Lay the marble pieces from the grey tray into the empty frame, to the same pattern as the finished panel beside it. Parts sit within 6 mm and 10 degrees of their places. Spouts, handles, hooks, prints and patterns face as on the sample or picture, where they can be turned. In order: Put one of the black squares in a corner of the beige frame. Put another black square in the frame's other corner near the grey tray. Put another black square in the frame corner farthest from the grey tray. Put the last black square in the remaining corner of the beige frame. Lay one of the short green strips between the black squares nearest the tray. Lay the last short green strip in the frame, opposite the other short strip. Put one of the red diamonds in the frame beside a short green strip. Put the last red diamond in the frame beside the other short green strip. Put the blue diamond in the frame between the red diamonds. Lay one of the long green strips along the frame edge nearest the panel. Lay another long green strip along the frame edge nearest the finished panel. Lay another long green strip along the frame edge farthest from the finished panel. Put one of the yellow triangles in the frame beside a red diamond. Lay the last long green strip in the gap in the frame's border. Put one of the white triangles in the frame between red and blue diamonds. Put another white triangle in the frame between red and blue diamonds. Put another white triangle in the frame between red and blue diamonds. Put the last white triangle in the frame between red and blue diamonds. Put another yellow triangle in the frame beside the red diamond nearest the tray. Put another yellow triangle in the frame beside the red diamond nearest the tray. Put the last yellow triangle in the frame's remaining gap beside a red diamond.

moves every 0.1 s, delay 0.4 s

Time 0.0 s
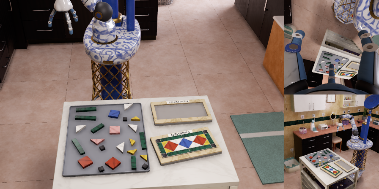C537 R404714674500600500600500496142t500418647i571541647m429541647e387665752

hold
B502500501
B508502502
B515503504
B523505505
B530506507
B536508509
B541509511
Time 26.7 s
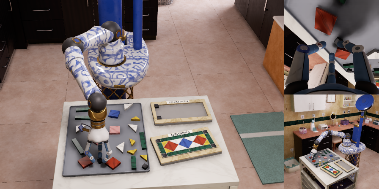C537 R458785510499596471587515546035t500475646i522513647m478513646e426704600

R499504508514535496500
R499503506510526498500
R500503504506516499500
R500502502503507500500
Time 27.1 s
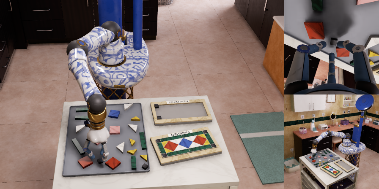C537 R458784513499599484599503514035t500475646i522513646m478513646e431706598

R500502500
hold
hold
hold
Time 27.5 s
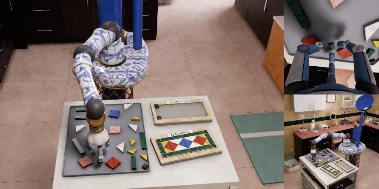C537 R457785516500600500596500473035t500475646i522513646m478513646e439710594

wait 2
R500502496500502500500
R501505493500503500500
R501508494
R500508498
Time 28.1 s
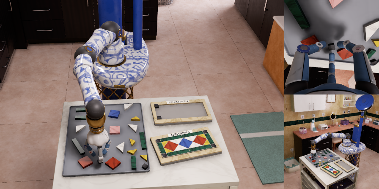C537 R457786516499600501596501473035t500475646i522513646m478513646e440711594

R500507500
R500506500
hold
hold
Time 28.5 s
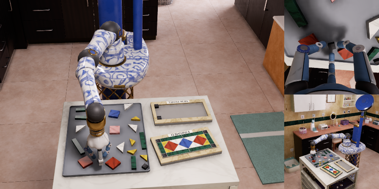C537 R458788514500600501596501471035t500475646i522513646m478513646e443714593

hold
R500500500t500505500i496498500m504497500
Rt500510500i491495500m508495500
Rt500503499i496498499m504497499
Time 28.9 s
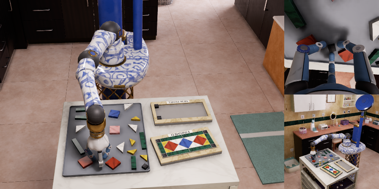C537 R458790514499600501596501471035t500475646i522513646m478513646e444716592

Rt500501500i499500500m501499500
Rt500501499i498499499m502499499
Rt500504499i496497498m505497498
Rt500504499
Ri496498499
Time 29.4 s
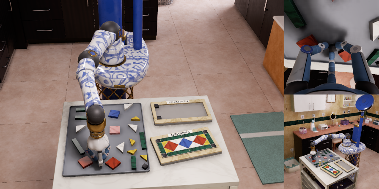C537 R458790514499600501596501471024t500481646i517510646m483510646e444716592

Rm503498499
hold
hold
R500496500
